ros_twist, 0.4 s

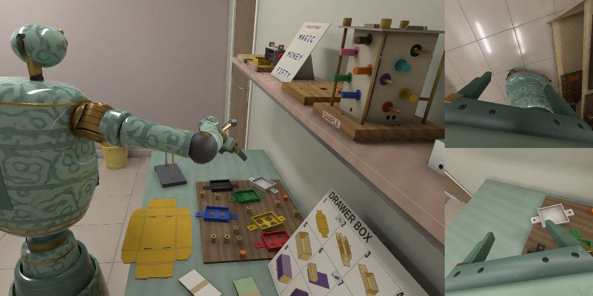R 555 -503 941, 64 -30 -71, -42 -91 0, 107. L 371 178 726, 0 0 -100, 0 -100 0, 110. Base. Camera -586 -897 1482, 85 34 -40, 38 -92 4

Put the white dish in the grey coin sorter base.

right_twist: {linear: {x: 0.022, y: -0.195, z: -0.079}, angular: {x: 0.01, y: 0.00, z: 0.00}}
right_gripper: {position: 0.103}
left_twist: {linear: {x: 0.000, y: 0.000, z: 0.000}, angular: {x: 0.00, y: 0.00, z: 0.00}}
left_gripper: {position: 0.110}
cmd_vel: {linear: {x: 0.000, y: 0.000}, angular: {z: 0.000}}
